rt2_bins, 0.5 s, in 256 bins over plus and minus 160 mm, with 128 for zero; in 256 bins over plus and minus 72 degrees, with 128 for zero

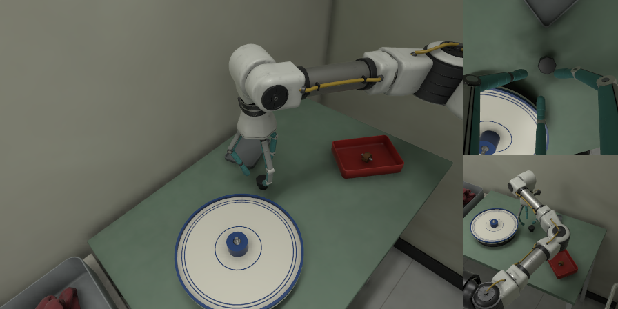R 673 -56 82, -1 1 -100, -82 -57 0, 50, tips 0 -31 200, 27 15 200, -27 16 200. Base. Camera 321 304 667, 55 -44 -71, -70 -70 -11

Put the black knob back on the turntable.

0 130 123 115 128 128 128 183 128 128 128 128 128 128 128 128 128 128 128 128
